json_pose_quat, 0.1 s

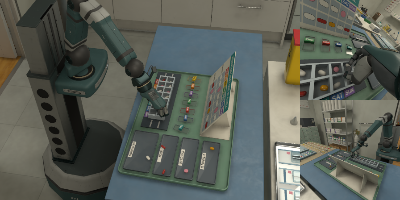R 514 -235 32, 9 11 -99, 76 -65 0, 1, tips 18 33 106, 19 56 108, 6 44 68. Base. Camera 780 -1377 1275, -19 69 -70, 97 23 -3
{"arm": {"position": [0.514, -0.235, 0.032], "rotation": [0.031, -0.907, -0.416, -0.065], "gripper": 0.001, "thumb": [0.018, 0.033, 0.106], "index": [0.019, 0.056, 0.108], "middle": [0.006, 0.044, 0.068]}, "base": [0.000, 0.000, 0.000]}

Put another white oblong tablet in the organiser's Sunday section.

{"arm": {"position": [0.514, -0.236, 0.032], "gripper": 0.010, "thumb": [0.018, 0.028, 0.107], "index": [0.019, 0.063, 0.108], "middle": [0.006, 0.044, 0.069]}, "base": [0.000, 0.000, -0.001]}
